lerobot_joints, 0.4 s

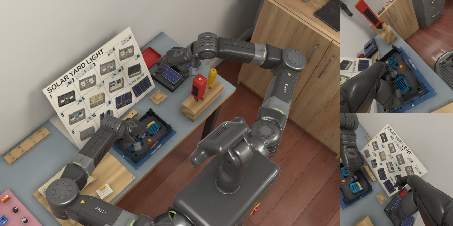R joints 84 73 -68 117 82 -69 21, 447 -280 1046, -1 0 -100, 91 42 -1, 66, tips 15 6 124, 24 88 125, 6 88 125, -10 40 66, -21 40 59. L joints 83 21 -97 94 90 -51 -20, 413 -44 866, 0 12 -99, 0 99 12, 21, tips 17 -22 106, 17 -71 107, 6 -43 74, -10 -40 66, -21 -39 59. Torso joints 300. Base. Camera -116 462 2347, 30 -41 -86, -73 -68 6
{"right_j1.pos": 83.9, "right_j2.pos": 72.5, "right_j3.pos": -68.4, "right_j4.pos": 117.4, "right_j5.pos": 81.8, "right_j6.pos": -68.9, "right_j7.pos": 20.7, "right_grip.pos": 69, "right_thumb_x.pos": 15.3, "right_thumb_y.pos": 6.2, "right_thumb_z.pos": 124.5, "right_index_x.pos": 23.8, "right_index_y.pos": 87.5, "right_index_z.pos": 125.4, "right_middle_x.pos": 6.1, "right_middle_y.pos": 87.7, "right_middle_z.pos": 124.9, "right_ring_x.pos": -9.9, "right_ring_y.pos": 40.5, "right_ring_z.pos": 66.0, "right_little_x.pos": -21.1, "right_little_y.pos": 39.6, "right_little_z.pos": 59.3, "left_j1.pos": 82.7, "left_j2.pos": 20.6, "left_j3.pos": -97.0, "left_j4.pos": 94.0, "left_j5.pos": 90.3, "left_j6.pos": -51.5, "left_j7.pos": -19.5, "left_grip.pos": 21, "left_thumb_x.pos": 16.7, "left_thumb_y.pos": -21.7, "left_thumb_z.pos": 106.2, "left_index_x.pos": 17.0, "left_index_y.pos": -71.4, "left_index_z.pos": 107.4, "left_middle_x.pos": 6.2, "left_middle_y.pos": -43.0, "left_middle_z.pos": 74.0, "left_ring_x.pos": -9.6, "left_ring_y.pos": -40.2, "left_ring_z.pos": 65.9, "left_little_x.pos": -20.9, "left_little_y.pos": -39.0, "left_little_z.pos": 59.4, "t1.pos": 299.9, "forward.pos": 0.0, "left.pos": 0.0, "turn_left.pos": 0.0}

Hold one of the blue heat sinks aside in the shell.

{"right_j1.pos": 83.9, "right_j2.pos": 72.6, "right_j3.pos": -68.4, "right_j4.pos": 117.4, "right_j5.pos": 81.8, "right_j6.pos": -68.8, "right_j7.pos": 20.7, "right_grip.pos": 69, "right_thumb_x.pos": 15.2, "right_thumb_y.pos": 6.3, "right_thumb_z.pos": 124.5, "right_index_x.pos": 23.8, "right_index_y.pos": 88.1, "right_index_z.pos": 125.4, "right_middle_x.pos": 6.2, "right_middle_y.pos": 87.5, "right_middle_z.pos": 124.9, "right_ring_x.pos": -9.9, "right_ring_y.pos": 40.5, "right_ring_z.pos": 65.4, "right_little_x.pos": -20.8, "right_little_y.pos": 39.6, "right_little_z.pos": 59.4, "left_j1.pos": 82.2, "left_j2.pos": 20.8, "left_j3.pos": -97.3, "left_j4.pos": 94.2, "left_j5.pos": 89.6, "left_j6.pos": -50.9, "left_j7.pos": -19.4, "left_grip.pos": 21, "left_thumb_x.pos": 17.0, "left_thumb_y.pos": -21.8, "left_thumb_z.pos": 106.3, "left_index_x.pos": 17.0, "left_index_y.pos": -71.9, "left_index_z.pos": 107.7, "left_middle_x.pos": 6.2, "left_middle_y.pos": -43.0, "left_middle_z.pos": 74.1, "left_ring_x.pos": -9.7, "left_ring_y.pos": -40.7, "left_ring_z.pos": 65.7, "left_little_x.pos": -20.7, "left_little_y.pos": -39.0, "left_little_z.pos": 59.5, "t1.pos": 300.0, "forward.pos": 0.2, "left.pos": -0.1, "turn_left.pos": 0.0}
